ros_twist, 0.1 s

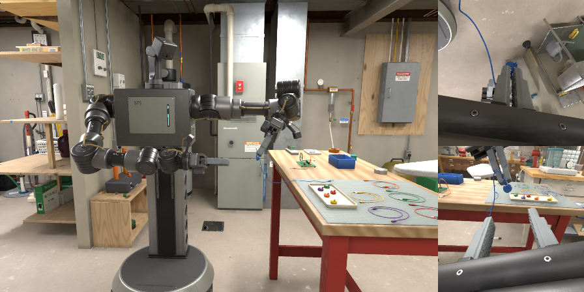R 413 349 932, 5 100 -1, 95 -4 31, 50. L 401 474 968, 35 -52 -78, 90 -4 44, 5. Camera 1358 374 1144, -99 -5 -16, -5 100 0

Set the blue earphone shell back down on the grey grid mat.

right_twist: {linear: {x: 0.020, y: -0.201, z: 0.034}, angular: {x: -0.27, y: 0.38, z: -0.29}}
right_gripper: {position: 0.050}
left_twist: {linear: {x: -0.011, y: 0.133, z: 0.044}, angular: {x: 0.46, y: -0.52, z: -0.16}}
left_gripper: {position: 0.000}
